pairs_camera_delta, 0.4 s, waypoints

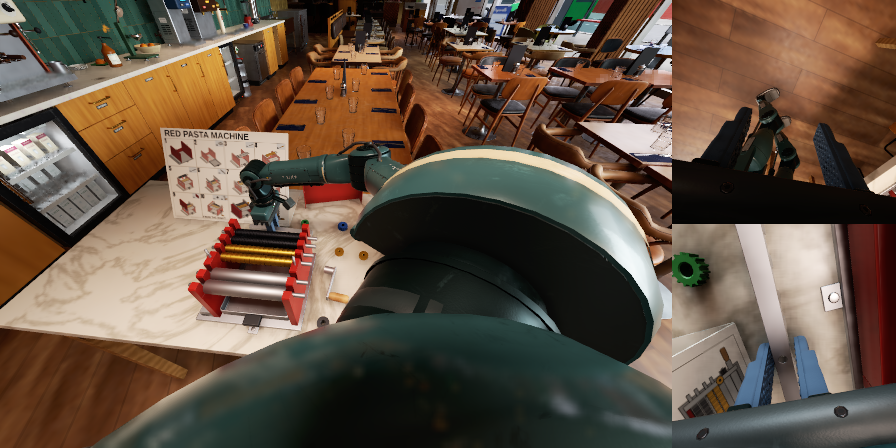R -200 17 729, 4 69 72, -14 72 -68, 21. L -432 425 18, 1 69 73, -34 -68 65, 61. Base. Head -55 46. Camera 569, 0 -69 -72

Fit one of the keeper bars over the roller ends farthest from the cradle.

R: position x=+0 y=-2 z=-1 grip=-21 | base forward=+0 left=+0 turn_left=+0.0 | head pan=+0.1 tilt=+0.0
